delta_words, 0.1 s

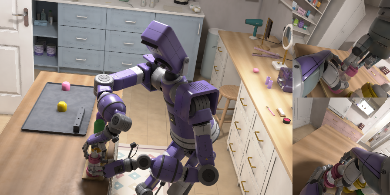R -127 1056 1424, -1 100 0, -98 -1 19, 49, tips 14 14 125, 24 78 125, 6 78 125, -11 43 56. L -122 1098 1420, -82 31 49, 51 0 86, 49, tips 15 -14 124, 24 -78 125, 6 -78 125, -10 -43 56. Base. Camera 1155, 5 46 89, 99 -10 0

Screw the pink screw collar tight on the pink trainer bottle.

R right 0 ccw 8 open 2t500498500i500501500m500501500r500500500 L right 0 tipaway 0 close 15t502464490i498519496m499518495r500500500 B500500500
